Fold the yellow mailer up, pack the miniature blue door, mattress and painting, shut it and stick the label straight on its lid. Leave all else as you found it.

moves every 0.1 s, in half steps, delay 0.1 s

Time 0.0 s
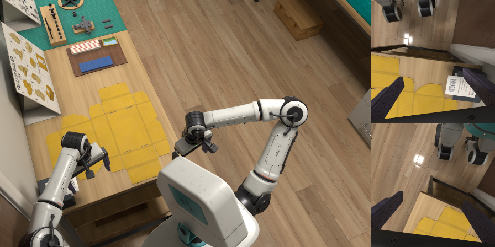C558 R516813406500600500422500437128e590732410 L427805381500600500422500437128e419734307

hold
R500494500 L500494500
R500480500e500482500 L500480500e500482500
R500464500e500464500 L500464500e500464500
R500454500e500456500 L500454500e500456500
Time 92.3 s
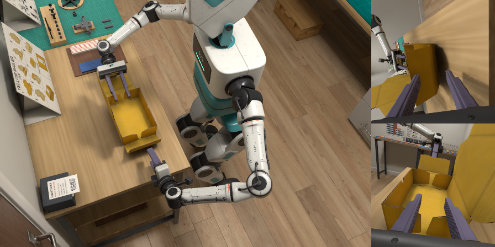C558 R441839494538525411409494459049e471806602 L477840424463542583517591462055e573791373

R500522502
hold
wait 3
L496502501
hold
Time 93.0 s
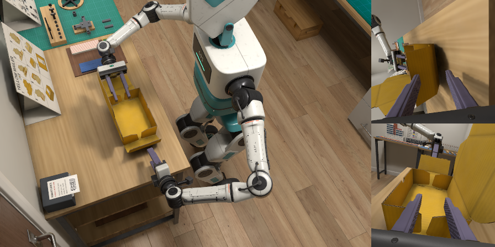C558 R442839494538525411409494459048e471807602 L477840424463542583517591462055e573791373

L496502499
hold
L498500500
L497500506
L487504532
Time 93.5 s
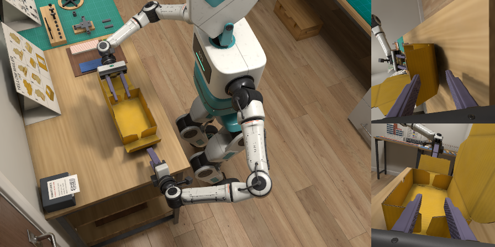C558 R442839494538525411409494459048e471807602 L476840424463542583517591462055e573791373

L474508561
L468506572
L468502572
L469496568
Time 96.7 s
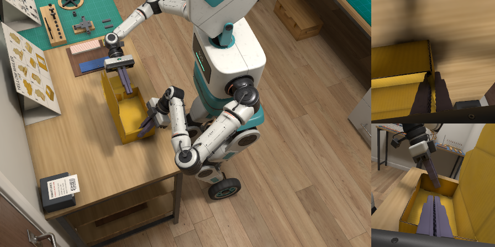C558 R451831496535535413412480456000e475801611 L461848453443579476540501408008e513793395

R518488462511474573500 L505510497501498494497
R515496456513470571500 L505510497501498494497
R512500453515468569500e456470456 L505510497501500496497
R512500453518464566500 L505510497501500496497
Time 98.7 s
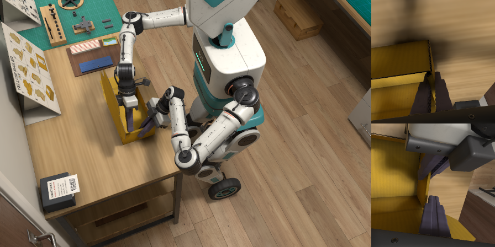C558 R454833448502590457537460416000e452780552 L461848453443579476540501409008e513793396

hold
hold
hold
R500502500
hold
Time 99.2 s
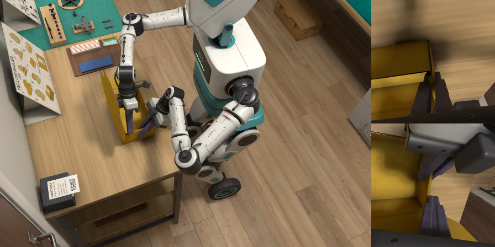C558 R454835448502590457537459416000e453781552 L461848453443579476540501409008e513793396

R502500500
hold
hold
hold
R495512505
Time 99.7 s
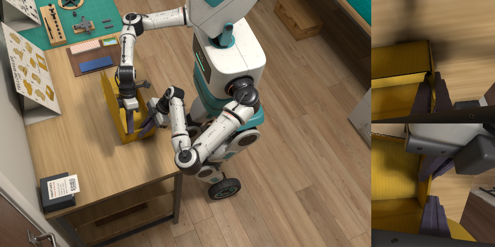C558 R454835448502590457537459416000e453781552 L461848453443579476540501409008e513793396

R490524511
R492528513
R494528511
R492538515
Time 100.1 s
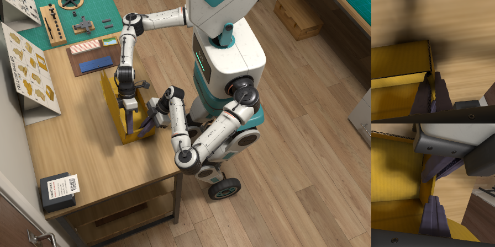C558 R453837449502590456537458417000e453783554 L461848453443579475541501409008e513793396

R491546517 L505510497501500496510
R491548519 L505510497501500496508
hold
hold
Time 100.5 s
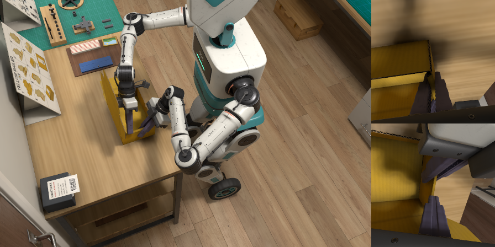C558 R453838449503588453537455419000e453785556 L461848453444579475540500409008e512793396

hold
hold
hold
hold
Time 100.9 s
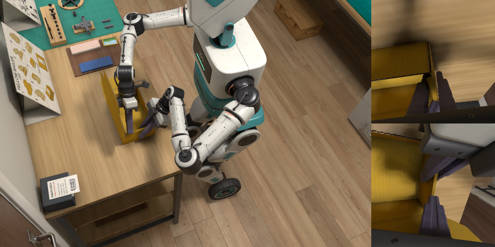C558 R453838449503588452537455419000e453785556 L462849453444579475540500409016e513794396

hold
hold
hold
L496504497500500498500
hold
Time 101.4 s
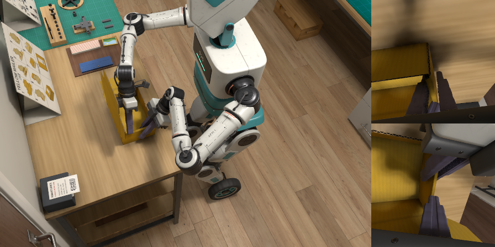C558 R453838449503588452537455419000e453785556 L462849453445580476541500409016e513794396

L496504497
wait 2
R494528511
R497512506
R498494502
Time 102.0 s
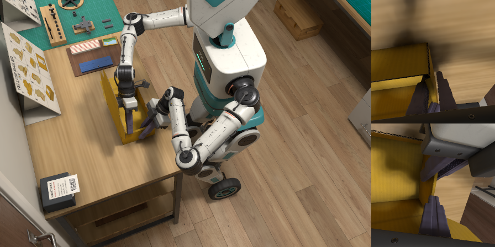C558 R453838450503588453537456418000e453785556 L462849453445580476540500409017e513794395

R498480500e498474488
R500480498
L500500500500500500497
L498500500500500500509
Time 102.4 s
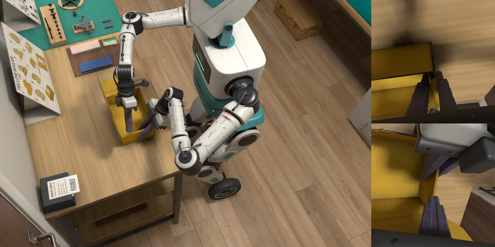C558 R453835450502590457537459416000e452781554 L462849453445580476541500409017e513794395

L500500500500500500490
hold
L500502500
L500502500500500500493
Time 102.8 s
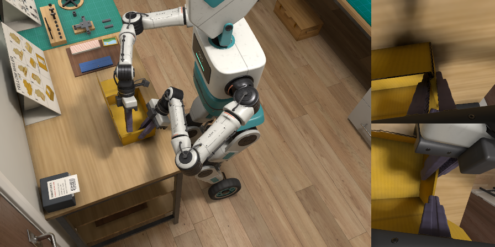C558 R453835450502590457537459416000e452781554 L462849453445580476540500409015e513794395

L500502500500500500493
hold
hold
hold
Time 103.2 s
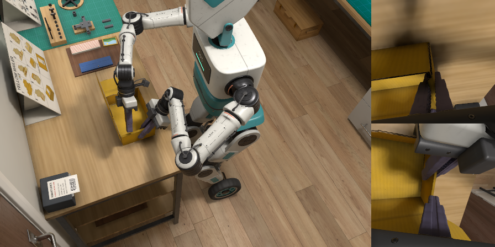C558 R453835450502590457537459416000e452781554 L462849453445580476540500409009e513794395

hold
hold
R500500500
hold
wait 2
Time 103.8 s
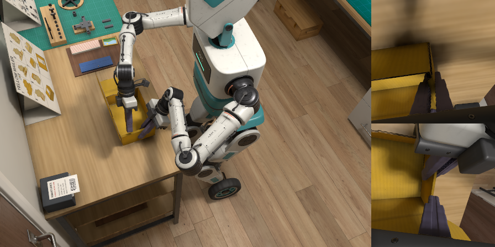C558 R453835450502590457537459416000e452781554 L462849452445580476540500409009e513794395

hold
hold
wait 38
R500498500
hold
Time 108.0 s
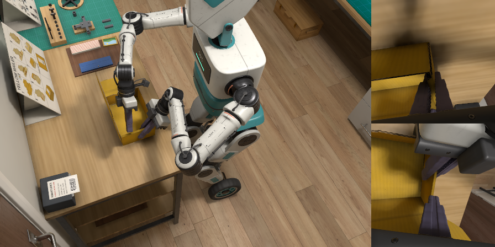C558 R453835450502590457537459416000e452781554 L462849452445580476540500409009e513794395

hold
hold
R503512496
R503526494
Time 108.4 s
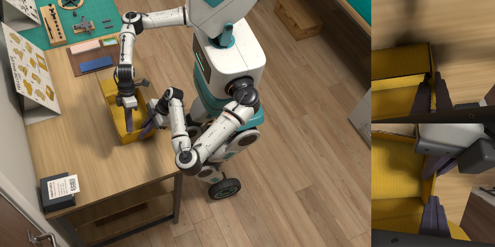C558 R453835450502590457537459416000e452781553 L462849453445580476540500409009e513794395

R500530500
R497528508
R496538512
R495548515 L500500500500500500507
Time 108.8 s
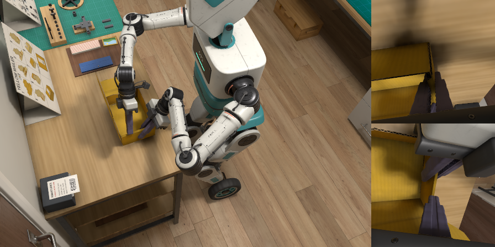C558 R453838449502589455537457417000e453783554 L462849453445580476540500409009e513794395

R495550515
hold
R495550515
hold
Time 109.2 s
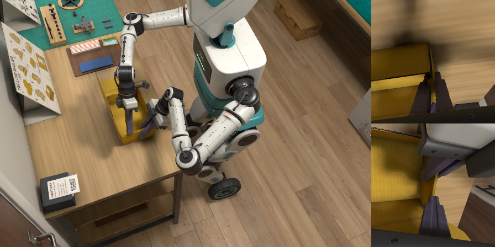C558 R453838449502588453537455419000e453784555 L462850453445580476540500409014e513794395

hold
hold
hold
hold
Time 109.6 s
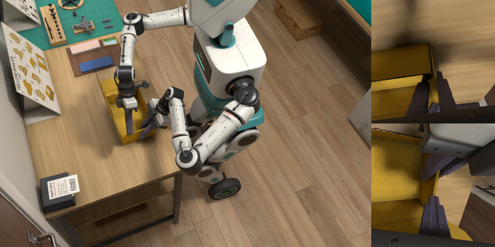C558 R453838449502588453537455418000e453785556 L462849453445580476540500409016e513794395

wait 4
R499530506
R502512502
R502494498
R505478497 L498500498
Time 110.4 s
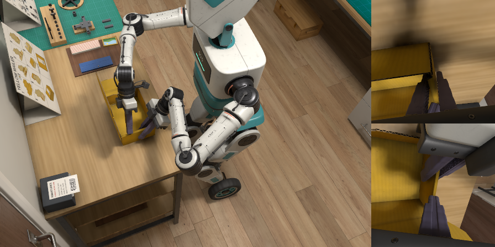C558 R453838449503589455536457417000e453784554 L462849453445580476540500409016e513794395

R503476496
hold
hold
L500500500500500500492
L502500500500500500492
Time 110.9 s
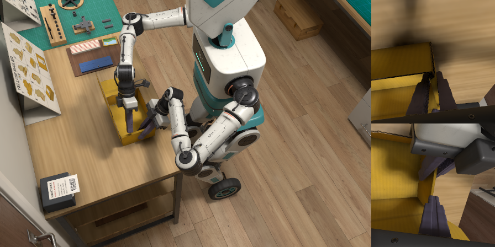C558 R453834449502590457537459416000e453782553 L462849452445580476540500409016e513794395

L502500500500500500492
L500502500500500500493
hold
hold
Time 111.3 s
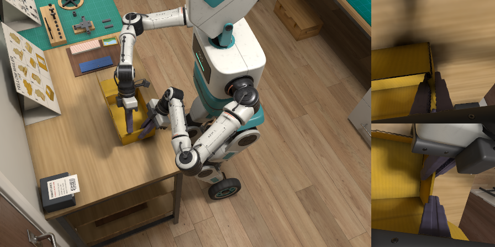C558 R453834449502590457537459416000e453782553 L462849452445580476540500409009e514794395

hold
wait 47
L504500503
hold
hold
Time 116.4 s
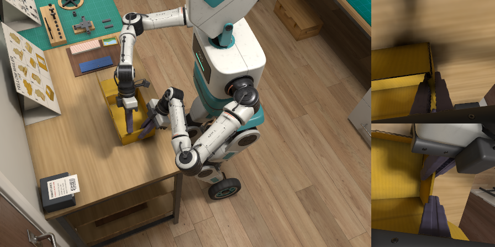C558 R453835449502590457537459416000e453782553 L462849452445580476540500409009e513794395

hold
R500514500
R500526502
R497528506
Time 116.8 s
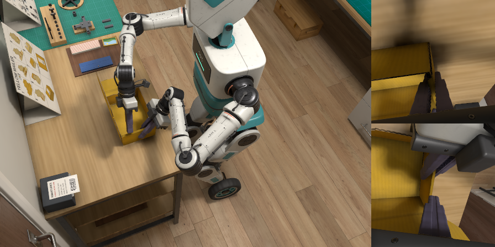C558 R453836449502590457537459416000e453782553 L462849453445580476540500409009e513794395

R497526508
R496540512e501510508
R495552515 L500500500500500498507
R495554515
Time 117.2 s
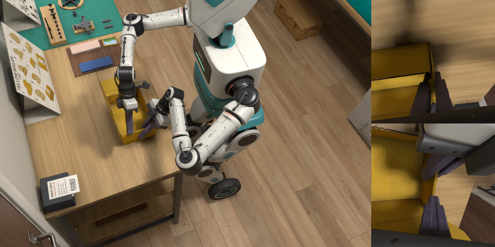C558 R453838449502589454537457418000e453784555 L462849453445580476540500409009e513794395

hold
R495554515
hold
hold
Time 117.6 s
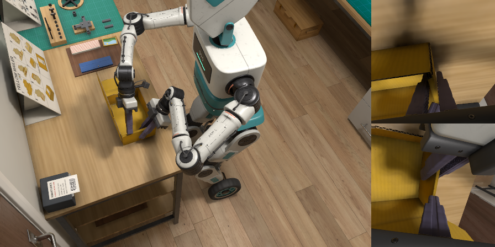C558 R453838449502588452537455419000e453784556 L463849453445580476540500408016e513794395

hold
hold
L495502495
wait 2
R501532508
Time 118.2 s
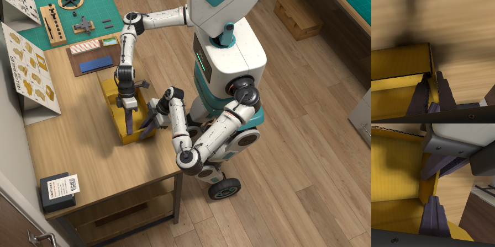C558 R453838449503588452537455419000e453784556 L462849453445580476540500408016e514794395

R502512502
R504494499
R505478497
R503478496
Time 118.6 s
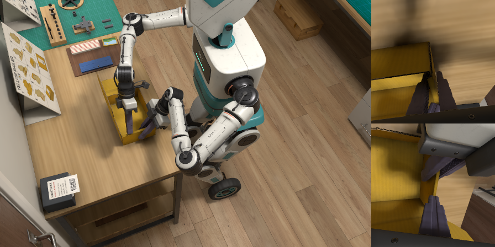C558 R453838450503590456536458417000e453783554 L462849453445580476540500408016e514794395

R500490500
hold
L500500502500500500492
L500500500500500500492
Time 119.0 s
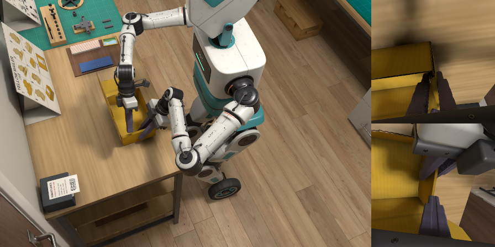C558 R453835449502590457537459416000e453781553 L462849452445580476540500408016e514794395

L500502500500500500492
L500502500500500500495
hold
hold
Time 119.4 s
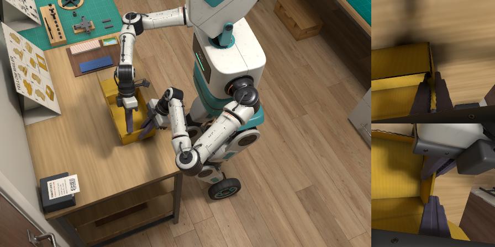C558 R453835449502590457537459416000e453781553 L462849452445580476540500408009e514794395

hold
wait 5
L502500502
hold
L502500502
